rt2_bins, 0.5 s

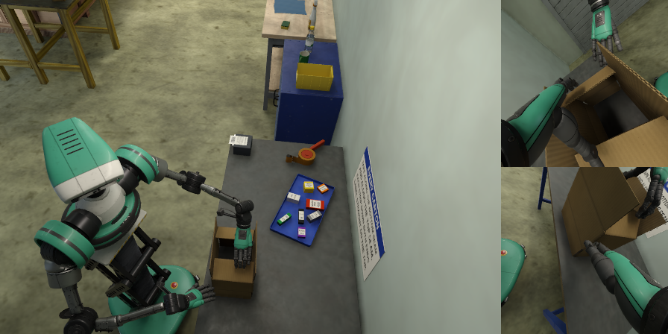R 422 -95 938, -3 -11 -99, 36 93 -11, 30, tips 55 104 75, 27 144 96, 5 154 102, -17 141 102, -40 123 85. L 513 179 1030, -2 5 -100, -36 93 5, 96, tips 15 36 106, 21 -130 107, 4 -130 108, -13 -131 104, -31 -124 85. Base. Camera 819 -485 2457, -24 60 -76, 91 41 3

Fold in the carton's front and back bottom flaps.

0 74 166 183 127 129 94 175 128 128 128 128 128 128 128 128 128 128 128 128 128 128 128 128 128 128 128 128 128 1 128 128 128 128 128 128 128 128 128 128 128 128 128 128 128 128 128 128
